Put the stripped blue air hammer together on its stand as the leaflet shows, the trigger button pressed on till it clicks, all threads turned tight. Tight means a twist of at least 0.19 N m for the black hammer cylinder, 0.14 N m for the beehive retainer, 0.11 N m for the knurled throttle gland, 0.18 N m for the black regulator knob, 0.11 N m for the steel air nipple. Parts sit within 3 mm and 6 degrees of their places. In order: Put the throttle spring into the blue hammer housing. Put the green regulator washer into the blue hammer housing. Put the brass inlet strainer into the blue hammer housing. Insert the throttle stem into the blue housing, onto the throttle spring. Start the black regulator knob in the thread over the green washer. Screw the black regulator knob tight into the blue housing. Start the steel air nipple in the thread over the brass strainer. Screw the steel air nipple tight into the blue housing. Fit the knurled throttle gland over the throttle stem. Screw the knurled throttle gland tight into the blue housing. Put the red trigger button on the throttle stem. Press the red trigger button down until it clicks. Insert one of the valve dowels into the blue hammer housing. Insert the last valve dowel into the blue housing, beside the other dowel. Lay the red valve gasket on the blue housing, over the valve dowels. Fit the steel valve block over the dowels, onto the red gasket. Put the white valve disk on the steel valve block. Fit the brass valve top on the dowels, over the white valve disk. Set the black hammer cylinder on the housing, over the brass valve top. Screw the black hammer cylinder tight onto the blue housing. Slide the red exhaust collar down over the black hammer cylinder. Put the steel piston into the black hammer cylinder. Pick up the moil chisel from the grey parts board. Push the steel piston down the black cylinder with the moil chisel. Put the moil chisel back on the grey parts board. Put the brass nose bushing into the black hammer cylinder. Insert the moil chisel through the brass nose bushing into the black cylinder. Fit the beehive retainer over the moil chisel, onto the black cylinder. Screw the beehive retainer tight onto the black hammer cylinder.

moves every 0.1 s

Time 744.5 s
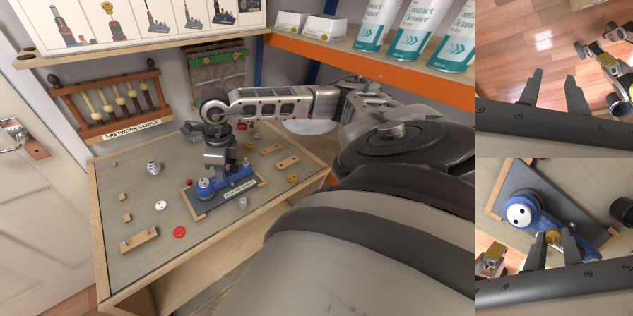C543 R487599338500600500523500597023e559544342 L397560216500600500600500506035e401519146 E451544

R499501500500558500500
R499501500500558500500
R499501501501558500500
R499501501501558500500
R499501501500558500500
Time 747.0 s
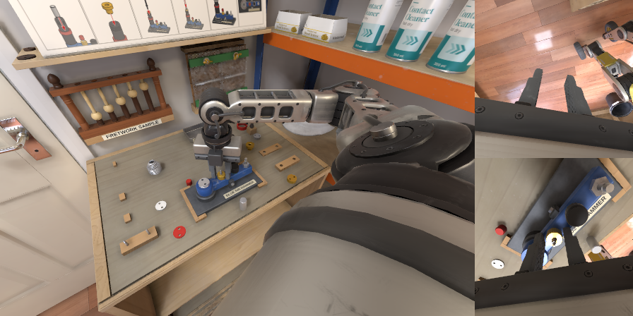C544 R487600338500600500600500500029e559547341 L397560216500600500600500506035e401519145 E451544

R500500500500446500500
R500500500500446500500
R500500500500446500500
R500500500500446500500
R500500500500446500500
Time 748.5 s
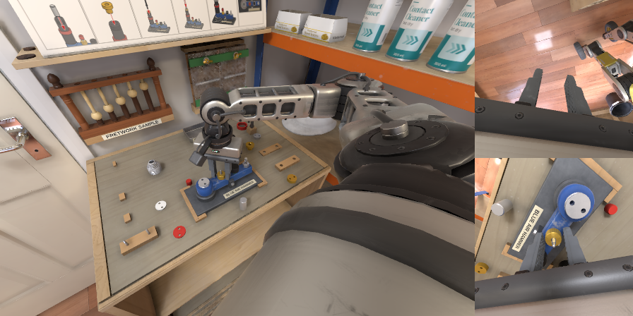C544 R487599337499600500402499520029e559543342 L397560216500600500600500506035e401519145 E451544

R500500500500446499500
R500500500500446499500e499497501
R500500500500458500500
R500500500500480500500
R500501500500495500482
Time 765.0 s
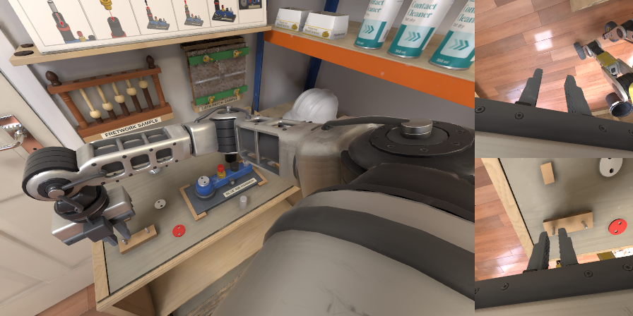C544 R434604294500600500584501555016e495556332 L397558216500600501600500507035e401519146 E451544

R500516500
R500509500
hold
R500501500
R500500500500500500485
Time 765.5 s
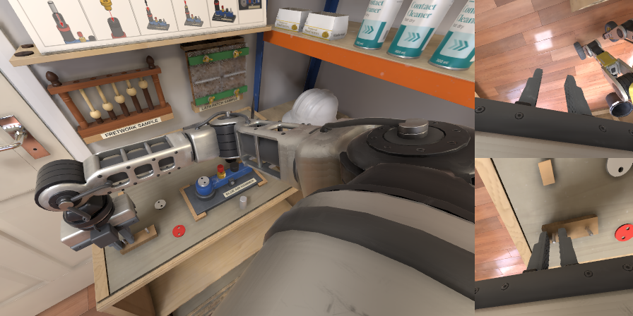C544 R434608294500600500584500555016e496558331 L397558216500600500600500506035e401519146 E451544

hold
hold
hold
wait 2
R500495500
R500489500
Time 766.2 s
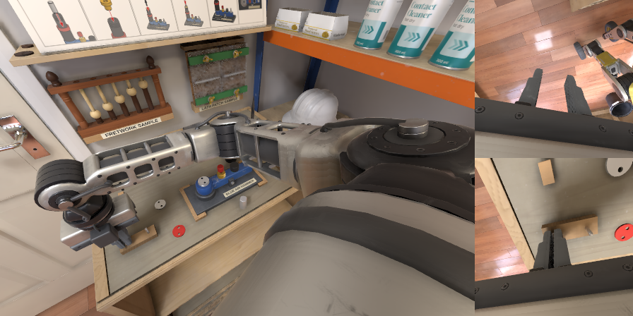C544 R434608294500600500584500555004e496558331 L397558216500600500600500506035e401519146 E451544

R503481503
R508475507
R516472515
R524472523e523481520
R532475529e533476524
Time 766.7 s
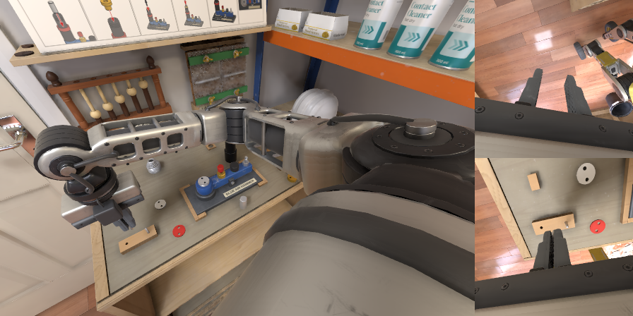C544 R440594300499600500584500555004e502551337 L397558216500600500600500506035e401519146 E451544

R536479532e540480522
R538483534
R539486536
R539491537
R539496536
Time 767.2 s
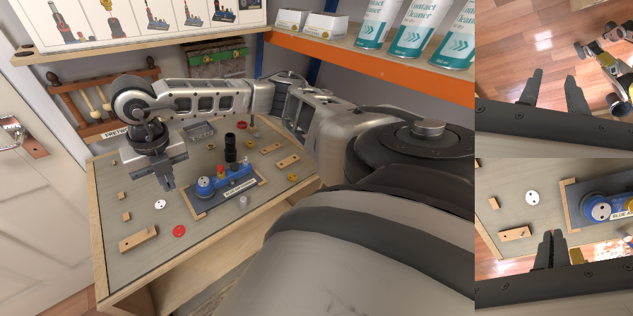C544 R461586319499600500584500555004e527543347 L397558216500600500600500506035e401519146 E451544

R536502532
R530506527
R519507518
R510507510
R504504504500500500500
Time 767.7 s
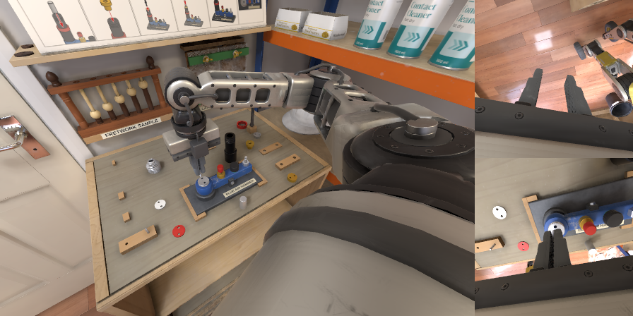C544 R474588332500600500584500555004e545541346 L397558216500600500600500507035e401519146 E451544

hold
hold
hold
R499502500
R499504500
R499505500
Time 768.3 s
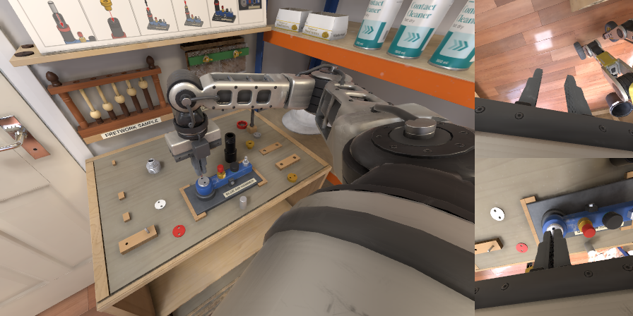C544 R474589332500600500584500555004e545541346 L397558216500600500600500506035e401519146 E451544

R499505500
R499505500
R500505500
R500505500
R500507500
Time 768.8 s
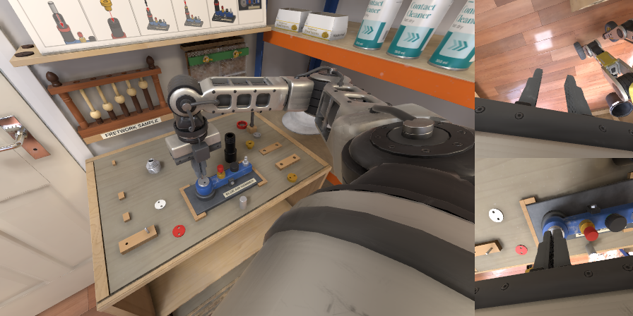C543 R474591332500600500584500555004e545542346 L397558216500600500600500506035e401519146 E451544

R500509500
R500509500
R500500500
hold
hold
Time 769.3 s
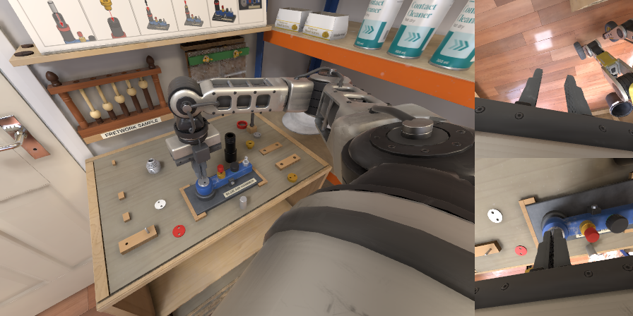C544 R474592332500600500584500555004e545542346 L397558216500600500600500506035e401519145 E451544

hold
hold
hold
R500500500500500500510
R500500500500500500509
hold
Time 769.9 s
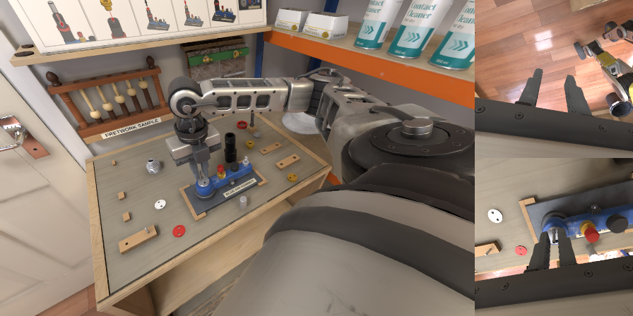C544 R474592332500600500584500555013e545542346 L397558216500600500600500506035e401519146 E451544

hold
R500499500
R500494499
R500488499
R500485500
R500486500
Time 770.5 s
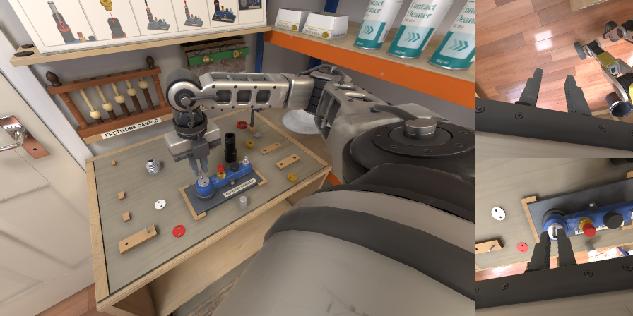C544 R474588332500600500584500555013e545541346 L397558216500600500600500506035e401519146 E451544

R501491500
hold
R500499500
R500500500500500500488
hold
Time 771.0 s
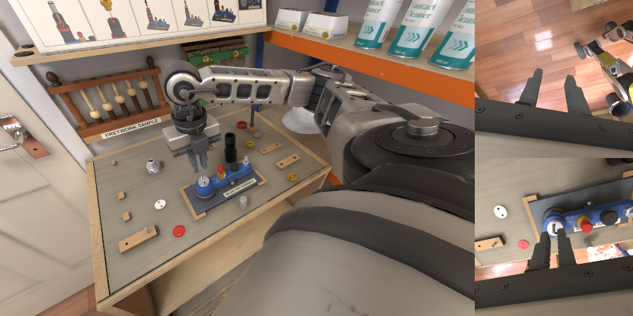C544 R474585332500600500584500555008e545540346 L397558216500600500600500506035e401519146 E451544

hold
hold
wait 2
R499503500
R499506500
R500508500
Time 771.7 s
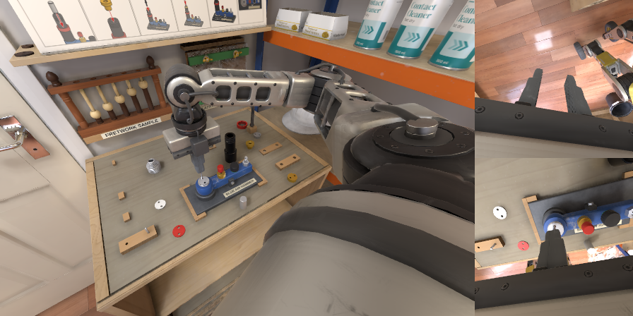C544 R474587332500600500584500555000e545541346 L397558216500600500600500506035e401519146 E451544

R501509500
R502510501
R502514501
R502515500
R503517499
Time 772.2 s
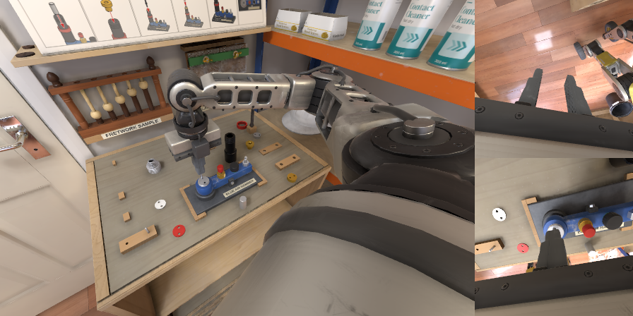C543 R474589333498600501584501555000e545542347 L397558216500600501600500506035e401519146 E451544

R503516499499500498500
hold
hold
R503515499
R502512499
R501506499
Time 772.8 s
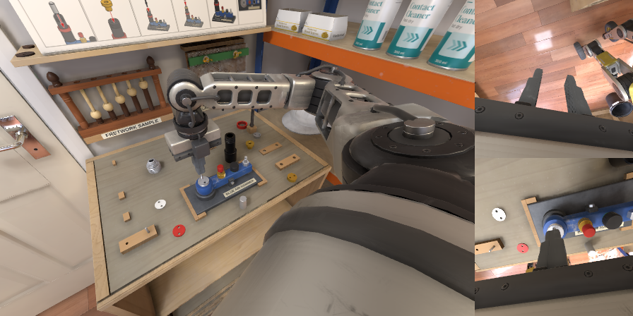C543 R474588333499600501584500555000e545541346 L397558216500600501600500506035e401519146 E451544

R500500499499500499510
R498492497499500499506
R494486492500500499506
R484490484500500500500
R476500476500500500508
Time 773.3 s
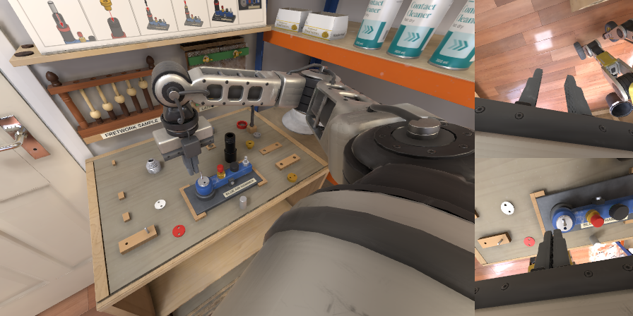C543 R469585327500600500584500555002e540541347 L397558216500600500600500507035e401519146 E451544

R470510469500500500500
R466516465500500500512
R464518463
R464518463
R468519467
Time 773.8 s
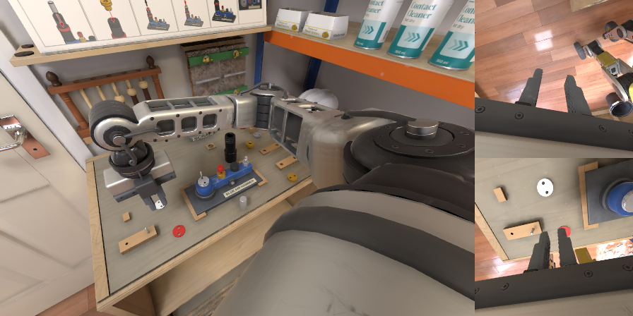C544 R451593308501600500584499555014e515549343 L397558216500600500600500506035e401519146 E451544

R474518472e468508487
R483515481
R490510490
R496506497
hold
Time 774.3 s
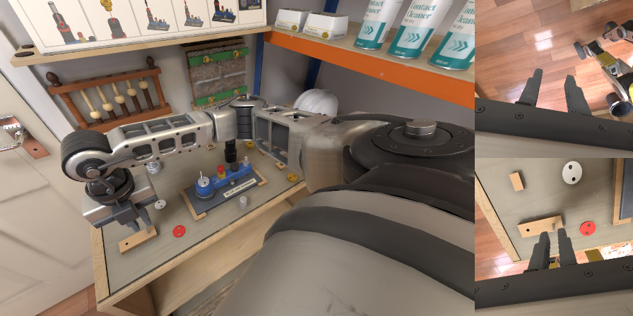C544 R444599301500600500584500555014e505552338 L397558216500600500600500506035e401519146 E451544

hold
hold
R500505500
R500512500
R500518500
R500520501
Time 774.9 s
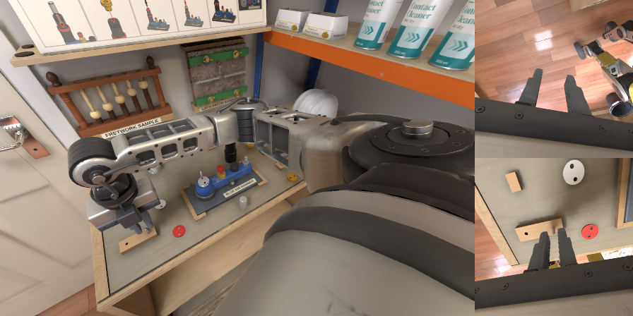C544 R444603301500600500584500555014e506554338 L397558216500600500600500506035e401519146 E451544

R500516500
R500509500
hold
R500501500
R500500500499500500486
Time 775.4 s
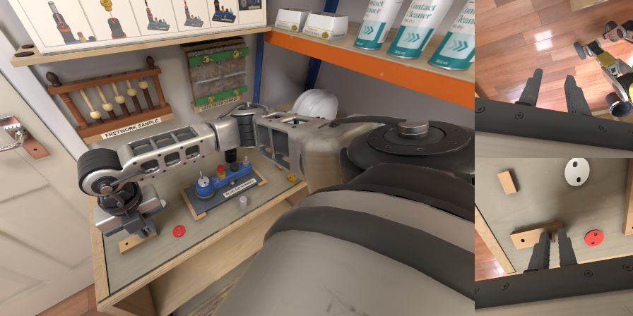C544 R444609301500600500584500555014e506556337 L397558216500600500600500506035e401519146 E451544

hold
hold
hold
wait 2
R500495500
R500489501
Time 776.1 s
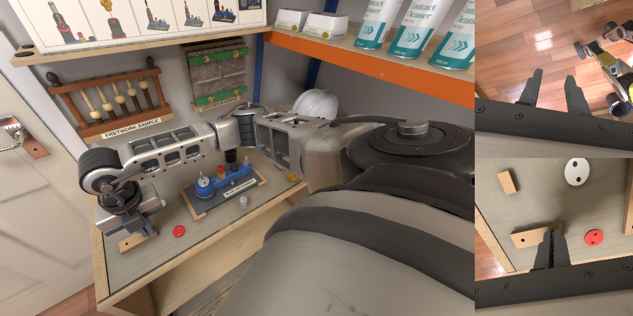C544 R444608301500600499584500555004e506556338 L397558216500600500600500506035e401519146 E451544

R501480502
R505474504
R513471510
R522473518
R531477526
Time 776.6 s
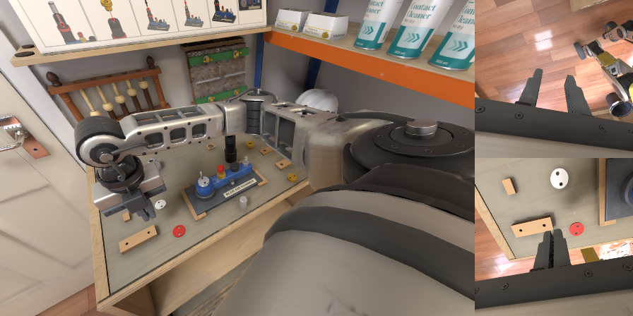C543 R448596304500600499584500555004e512550342 L397558216500600500600500506035e401519146 E451544

R538481531
R541485534
R540488534
R537494531
R531499526
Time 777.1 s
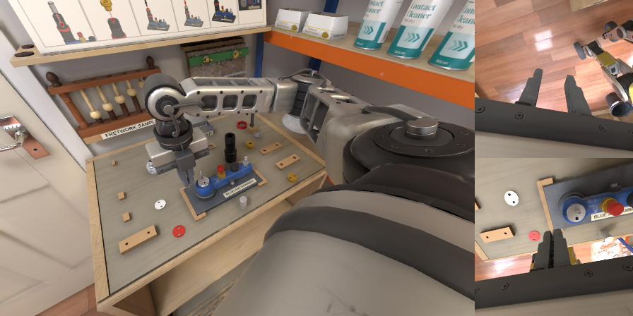C544 R469587322500600499584501555004e538543347 L397558216500600500600500506035e401519146 E451544

R521503517
R511504509
R504503504
hold
hold
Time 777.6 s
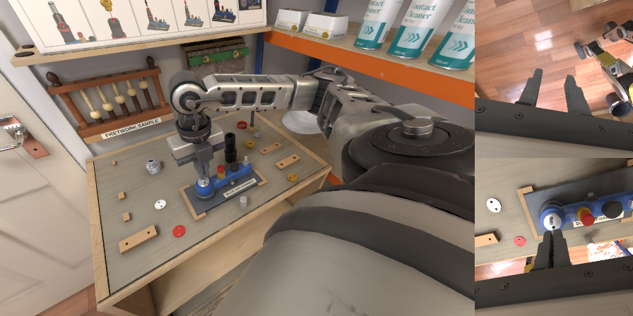C544 R477588328500600499584500555004e546542346 L397558216500600500600500506035e401519146 E451544

hold
R500501500
R500503500
R500505500
R500506500
R499506500
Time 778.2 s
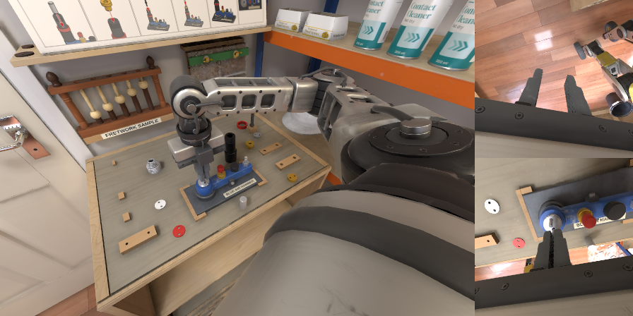C544 R477590328500600499584500555004e547542346 L397558216500600500600500506035e401519146 E451544

R499506499
R500505499
R500506500
R500509500
R500510500
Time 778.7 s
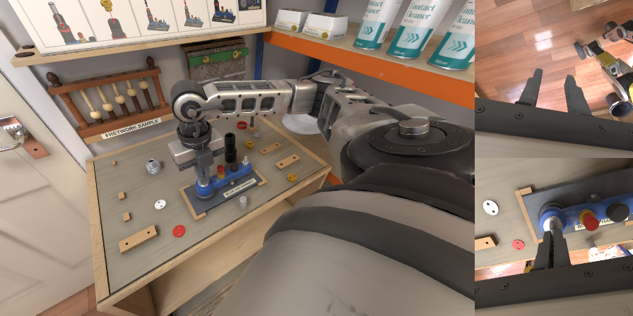C543 R477592329500600500584500555004e546543346 L397558216500600500600500506035e401519146 E451544

R500500500
R500500500
hold
hold
hold
hold
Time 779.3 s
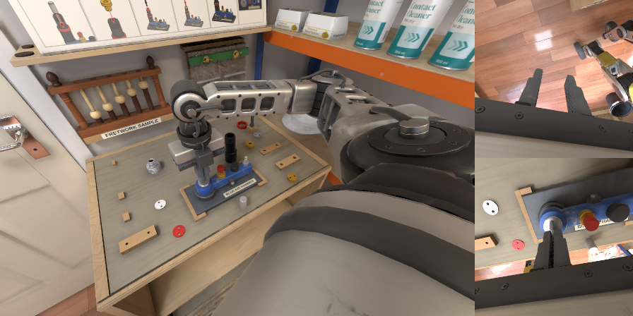C544 R477592328500600499584500555004e547543346 L397558216500600500600500506035e401519146 E451544

R500500500500500500510
R500500499500500500509
R500499499
R500494500
R500488500
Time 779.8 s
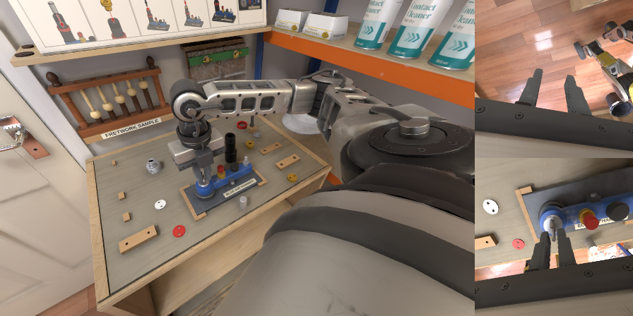C544 R477591328500600499584500555013e546543346 L397558216500600500600500506035e401519146 E451544

R500485500
R500486501501500500500
R500491501
hold
hold
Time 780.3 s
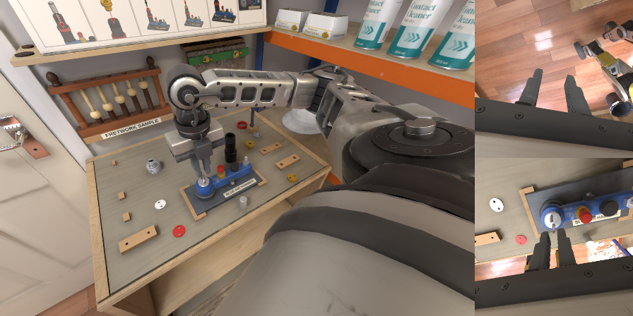C544 R477585328500600500584500555013e546541346 L397558216500600500600500506035e401519146 E451544

R500500500500500500488
hold
hold
hold
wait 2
R500503500
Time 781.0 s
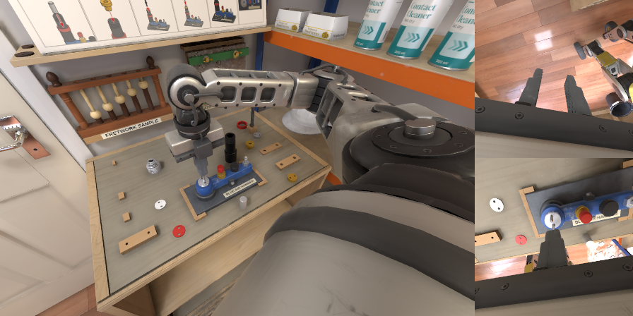C544 R477585328500600500584500555000e546541346 L397558216500600500600500506035e401519146 E451544

R500506500
R501508500
R501509500
R501510500
R502514500
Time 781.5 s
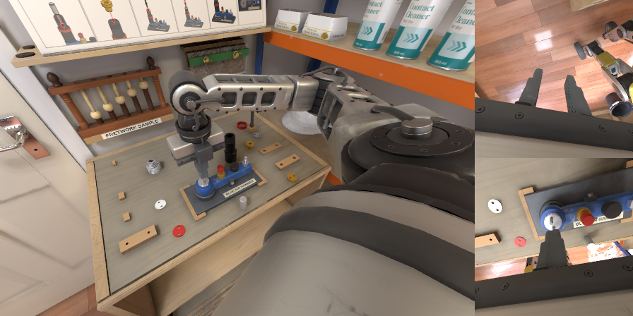C543 R477588329499600501584500555000e546542346 L397558216500600501600500506035e401519146 E451544

R502517500
R503518500
hold
R503517500
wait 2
R503515500
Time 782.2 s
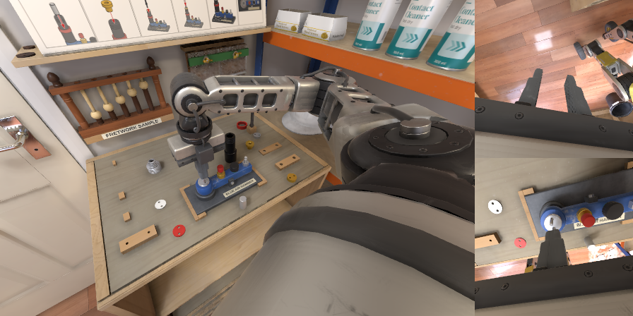C543 R476589329498600501584501555000e547542346 L397559216500600501600500506035e401519146 E451544

R502513500
R501507500
R501500500499500498510
R500490499499500499508
R498481496500500500509
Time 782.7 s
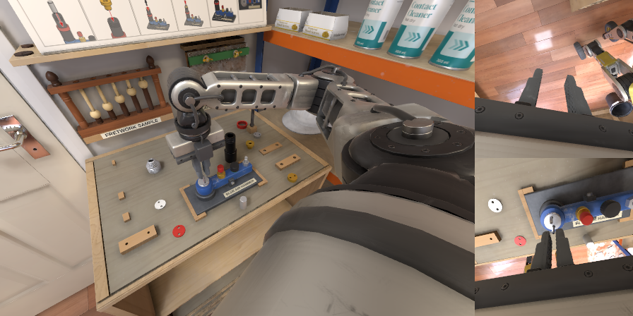C544 R477586328500600500584500555011e546542346 L397558216500600500600500506035e401519145 E451544

R493482488
R487491480500500500512
R483507472
R480522467500500500509
R480533467
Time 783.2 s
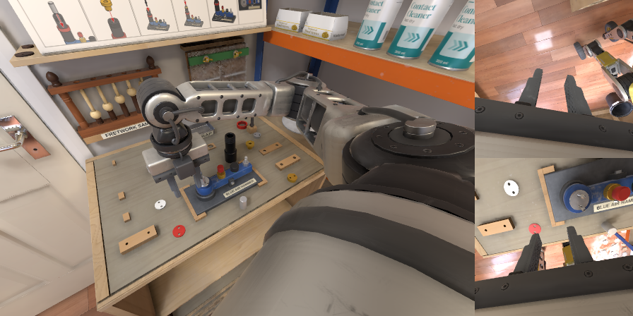C544 R470587316500600500584500555041e534545346 L397558216500600500600500506035e401519146 E451544

R482538469
R485539474
R488536480e483517492
R492527488
R496517494
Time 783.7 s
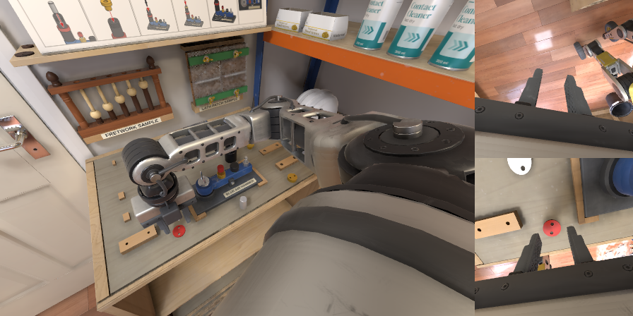C544 R462606304500600500584500555041e523555342 L397558216500600500600500506035e401519146 E451544

R499509498
R500503499
R500500500
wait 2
R500503500
R499507500
